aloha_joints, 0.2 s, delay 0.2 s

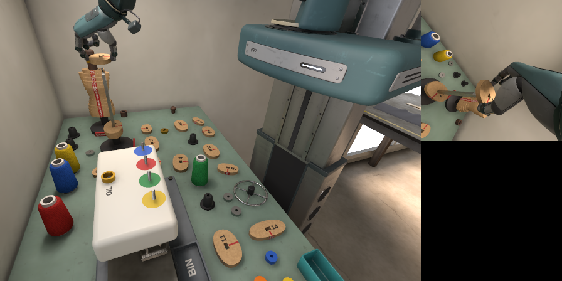R joints 51 29 128 -24 -43, 374 -406 326, -15 -47 -87, 95 -31 0, 35, tips 16 11 124, 15 78 126, 6 44 64. Torso joints 867. Base. Camera 489 291 478, -52 -66 -54, -82 57 7
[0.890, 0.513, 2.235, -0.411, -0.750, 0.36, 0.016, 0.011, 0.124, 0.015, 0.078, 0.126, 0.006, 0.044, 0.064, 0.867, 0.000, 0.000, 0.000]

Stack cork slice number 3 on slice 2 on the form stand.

[0.889, 0.546, 2.224, -0.433, -0.755, 0.21, 0.015, 0.018, 0.124, 0.015, 0.072, 0.125, 0.006, 0.045, 0.064, 0.867, 0.000, 0.000, 0.000]
